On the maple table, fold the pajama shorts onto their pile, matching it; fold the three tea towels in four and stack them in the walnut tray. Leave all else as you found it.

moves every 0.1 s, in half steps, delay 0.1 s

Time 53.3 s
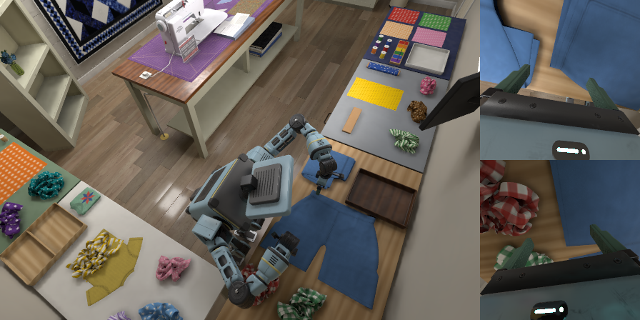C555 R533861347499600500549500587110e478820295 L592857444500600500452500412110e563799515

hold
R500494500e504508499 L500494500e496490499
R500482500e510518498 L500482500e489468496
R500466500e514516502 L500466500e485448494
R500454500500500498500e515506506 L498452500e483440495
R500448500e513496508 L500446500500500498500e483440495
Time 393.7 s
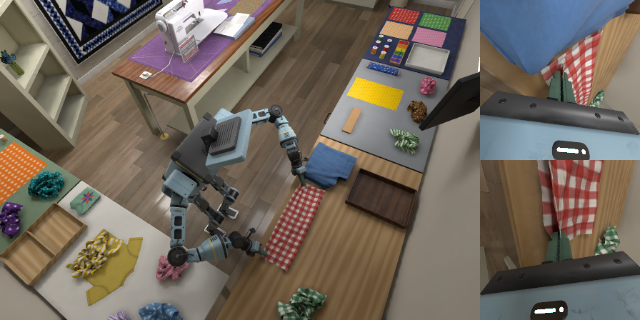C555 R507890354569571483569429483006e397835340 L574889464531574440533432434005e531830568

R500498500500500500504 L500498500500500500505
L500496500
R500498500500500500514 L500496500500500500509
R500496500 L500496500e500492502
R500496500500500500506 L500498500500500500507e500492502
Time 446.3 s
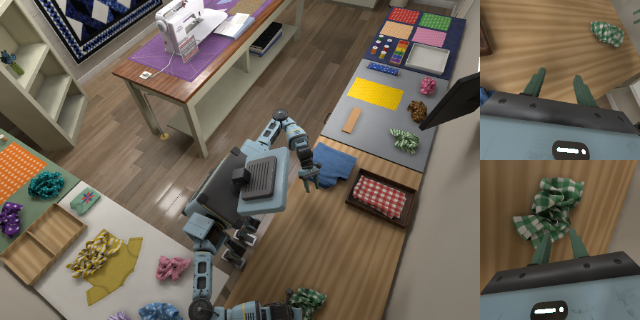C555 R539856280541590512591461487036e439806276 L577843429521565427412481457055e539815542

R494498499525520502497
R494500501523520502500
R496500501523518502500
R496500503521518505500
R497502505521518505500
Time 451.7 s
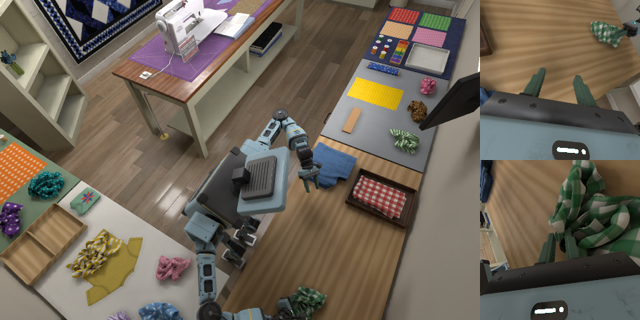C555 R542881298545568557537544418019e443819276 L577843429521565427412481457055e539814542

hold
hold
hold
R500500500500500500495
hold
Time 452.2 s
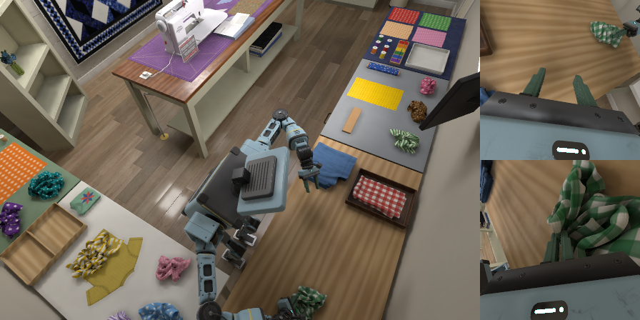C555 R542881298545568557537544418002e443819276 L577843429521565427412481457055e539814542

hold
hold
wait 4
R500494500500498498500
R500486502499498496500
R502474502499498492500
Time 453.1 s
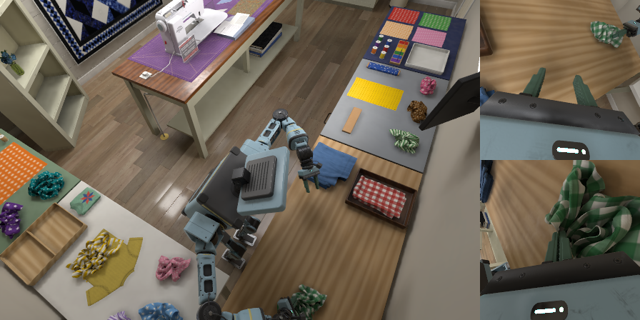C555 R542880298546568557538544418002e443819276 L577843429521565427412481457055e539814542

R502464502496496490500
R502454502496494488500
R503446504496494486500
R503440504496494485500
R503438504494492485500
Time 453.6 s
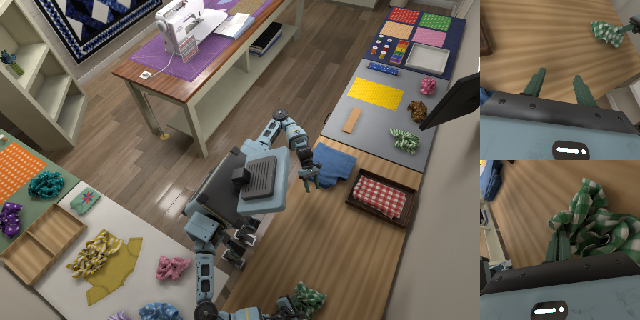C555 R542870299550565557544538419002e440817276 L577843429521565427412481457055e539814542

R503436504493492483500
R503438506493492483500
R505438505493494483500e488482500
R505438507491494481500e486478500
R506434509491492479500
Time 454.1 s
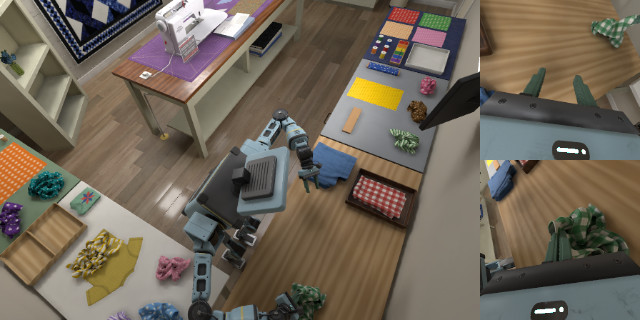C555 R543853300555561557554525420002e435813276 L577843429521565427412481457055e539814542

R508430513490492477500
R511426517488492476500
R513422518486494474500
R513420520483494472500
R514418522483494472500
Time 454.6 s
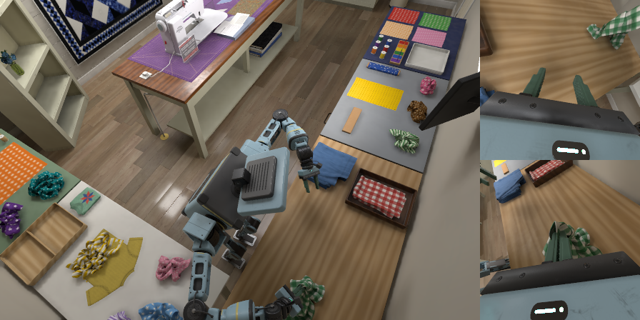C555 R546834304564554554563504422002e433810276 L577843429521565427412481457055e539815542

R516416524483494472500
R516414526481494471500e505474503
R516414526481494471500
R516414526479494471500
R519416527479494471500
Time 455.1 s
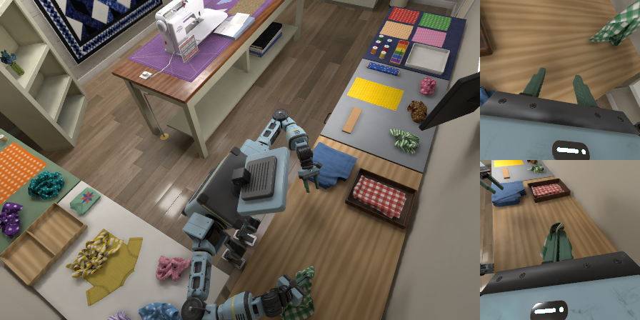C555 R550811310574545550564474428002e433804277 L577843429521565427412481457055e539815542

R519414527477496471500
R517416528478496473500
R516416526478498473500e516462510
R516420526478498475500e518460511
R516420526476498477500
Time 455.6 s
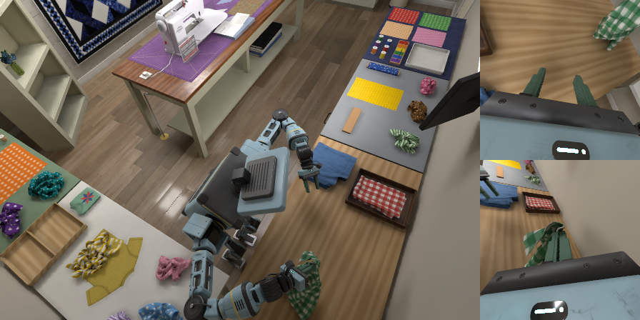C555 R555788317583535545556444439002e438797278 L577843429521565427412481457055e539815542

R516422526476498479500
R518420525474498478500
R521416529472498478500
R521410531472498476500e542464520
R523408533470500476500e546464523
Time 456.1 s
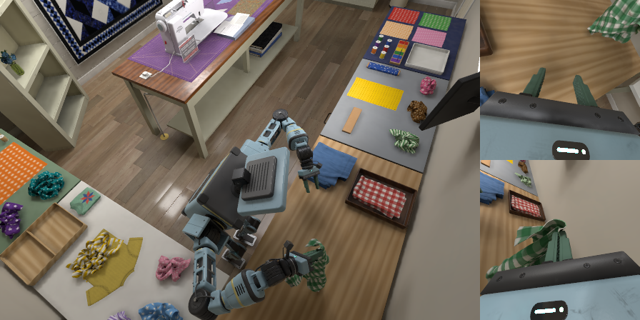C555 R560766325588527539544421457002e445787282 L577843429521565427412481457055e539815542

R526408534470500476500e553468526
R526406534470500476500e551464530
R526408534470500478500e552464534
R523410533470500478500e552468536
R525418530471502480500
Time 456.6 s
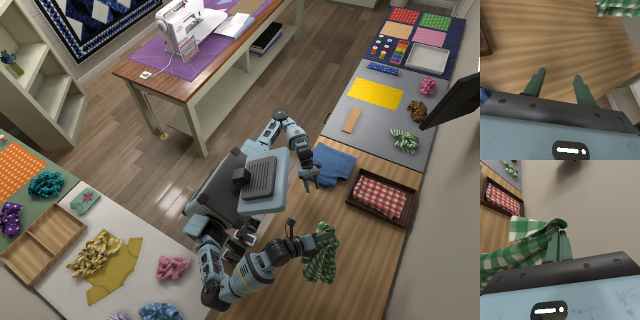C555 R566741334592519533526405482002e459777290 L577843429521565427412481457055e539815542

R523424529473502482500e547470541
R519432527477502483500e540474538
R518444521482502487500
R513452516484500488500
R508466513489500492500
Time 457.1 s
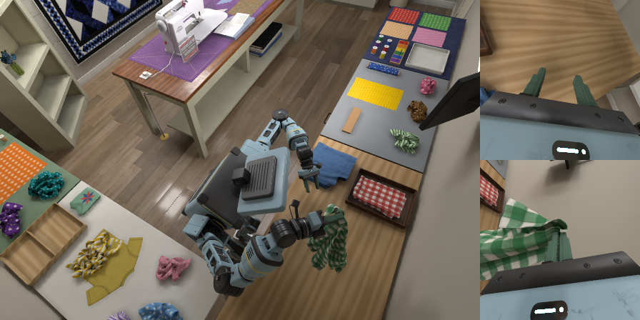C555 R572721342595512528511401506002e471768302 L577843429521565427412481457055e539815542

R505480507493500495500
R503490504
R502498500498500498500
R500500500
hold
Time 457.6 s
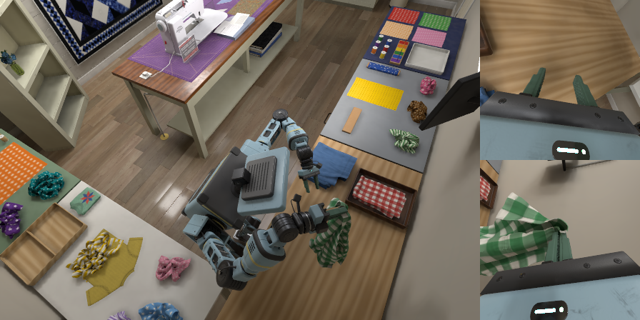C555 R574717343595510528507401511002e473767304 L577843429521565427412481457055e539815542

hold
hold
hold
B497504500
B492510500
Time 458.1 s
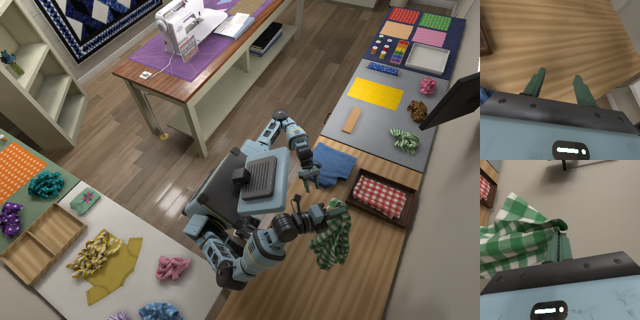C555 R574717343595510528507401511002e472767304 L577843429521565427412481457055e539815542

B487518500
B483524501
B480529501
B478532501
B477534501
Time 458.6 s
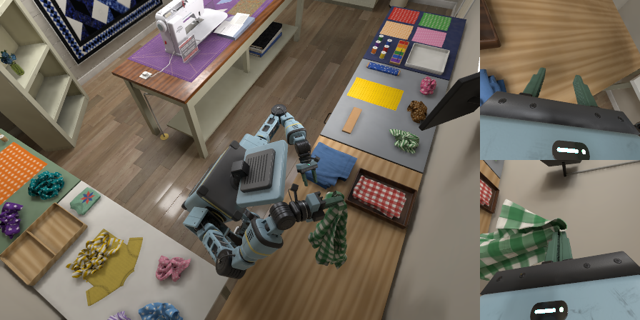C555 R572717358595510528507401511002e471767320 L575843444521565427412481457055e537815558

B476534501
B477532500
B479529500
B482525501
B486520501
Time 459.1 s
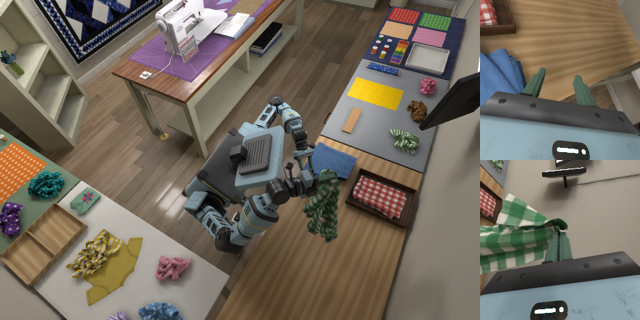C555 R570717378595510528507401511002e469767337 L573843464521565427412481457055e535815576

B491514500
B496507500
hold
hold
hold
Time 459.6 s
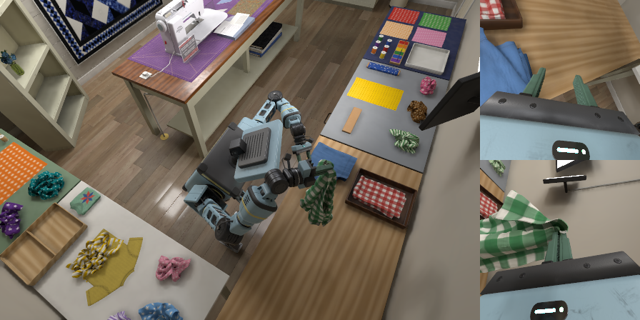C555 R570717386595510528507401511002e469767345 L572843472521565427412481457055e534815584

hold
hold
hold
hold
hold
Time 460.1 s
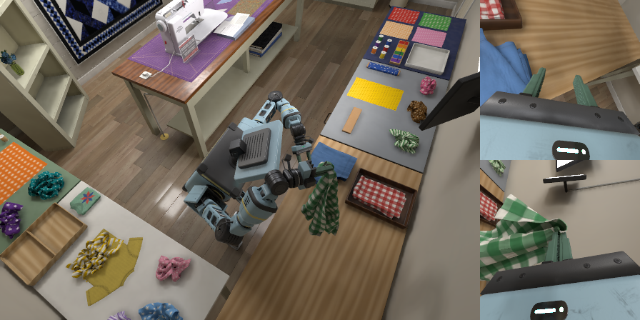C555 R570717386595510528507401511002e469767345 L572843471521565427412481457055e534815583

hold
hold
hold
hold
hold
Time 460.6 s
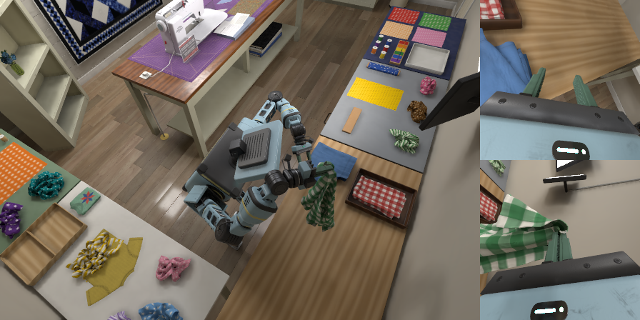C555 R570717386595510529507401511002e469767345 L572843471521565427412481457055e534815584

hold
hold
hold
hold
hold
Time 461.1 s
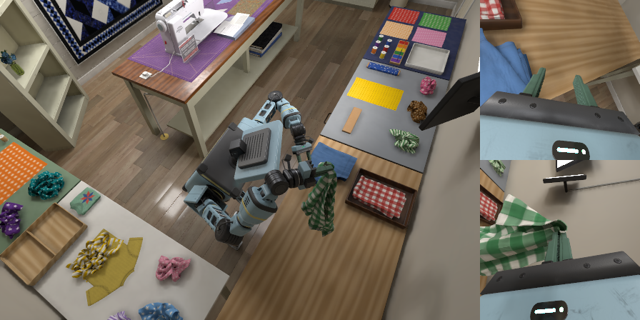C555 R570717386595510529507401511002e469767345 L572843471521565427412481457055e534815584

hold
hold
hold
hold
hold
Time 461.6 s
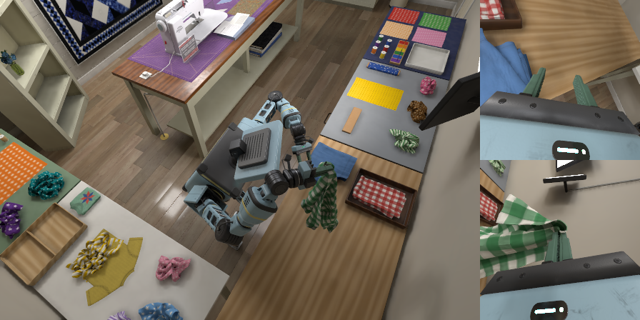C555 R570717386595510529507401511002e469767345 L572843471521565427412481457055e534815584

hold
hold
hold
hold
hold
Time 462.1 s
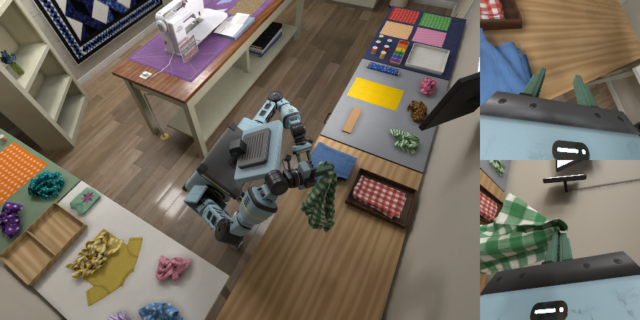C555 R570717386595510529507401511002e469767345 L572843471521565427412481457055e534815584

hold
hold
hold
hold
hold
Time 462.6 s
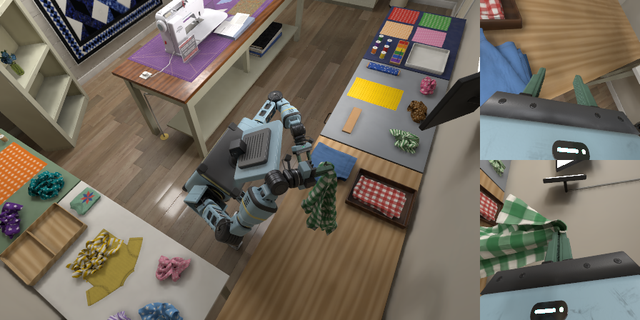C555 R570717386595510529507401511002e469767345 L572843471521565427412481457055e534815584

hold
hold
hold
hold
hold
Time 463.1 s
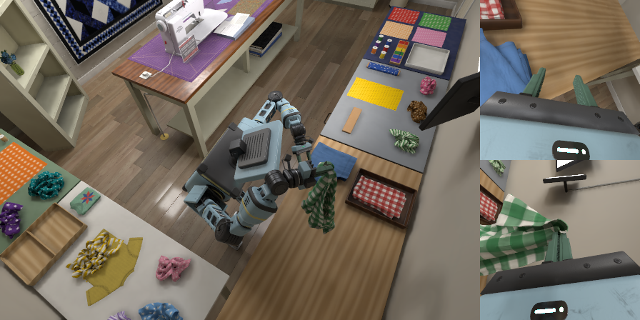C555 R570717386595510529507401511002e469767345 L572843471521565427412481457055e534815584

hold
hold
hold
hold
hold
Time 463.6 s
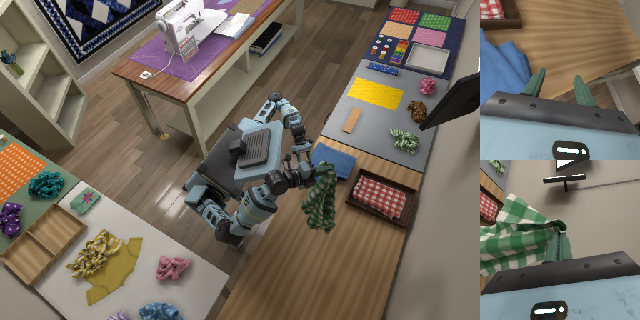C555 R570717386595510529507401511002e469767345 L572843471521565427412481457055e534815584

hold
hold
hold
hold
hold
